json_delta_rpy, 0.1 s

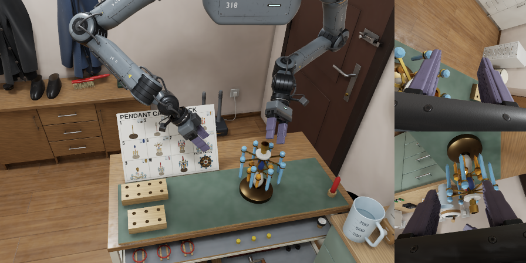R 247 -154 300, 1 62 -79, -100 2 0, 60. L 275 90 334, 78 -21 -59, 25 -76 60, 52. Base. Camera 1083 -220 1016, -78 4 -63, 3 100 2

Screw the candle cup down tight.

{"left": {"position": {"x": 0.5, "y": -7.9, "z": -4.1}, "rotation": {"roll": -3.1, "pitch": 7.0, "yaw": 1.1}}}
